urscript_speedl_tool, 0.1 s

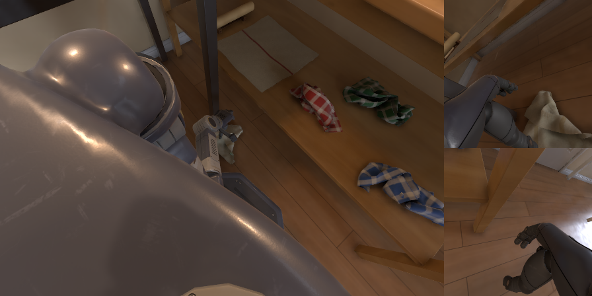R 512 602 -243, -17 99 2, 98 17 -12, 62, tips 15 8 124, 24 85 125, 6 85 125, -10 40 66, -21 39 60. L 21 737 406, 5 99 9, -52 11 -85, 96, tips 15 12 123, 21 -104 125, 4 -106 125, -13 -107 122, -28 -104 102. Base. Head 44 68. Camera 925, 0 93 37, 100 0 0

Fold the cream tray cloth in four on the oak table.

speedl(in_tool([0.000, 0.000, 0.000, 0.00, 0.00, 0.00]), a=5) # right
rq_move(89) # right
set_thumb([0.000, 0.000, 0.000]) # right
set_index([0.000, 0.000, 0.000]) # right
set_middle([0.000, 0.000, 0.000]) # right
set_ring([0.000, 0.000, 0.000]) # right
set_little([0.000, 0.000, 0.000]) # right
speedl(in_tool([-0.050, -0.079, 0.137, -0.18, 0.00, 0.04]), a=5) # left
rq_move(0) # left
set_thumb([0.000, 0.000, 0.000]) # left
set_index([0.000, 0.000, 0.000]) # left
set_middle([0.000, 0.000, 0.000]) # left
set_ring([0.000, 0.000, 0.000]) # left
set_little([0.000, 0.000, 0.000]) # left
set_base([0.000, 0.000, 0.00])
set_head([0.00, 0.00])
